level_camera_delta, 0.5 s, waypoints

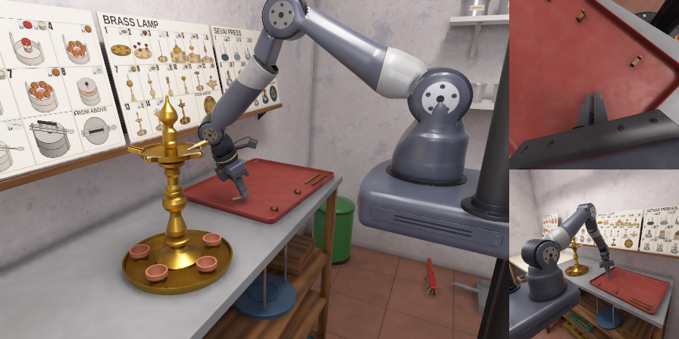R -30 394 973, 37 91 19, 45 1 -90, 5. Base. Camera 427, 0 31 95, 100 0 0

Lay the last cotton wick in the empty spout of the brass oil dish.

R414351396494521515496
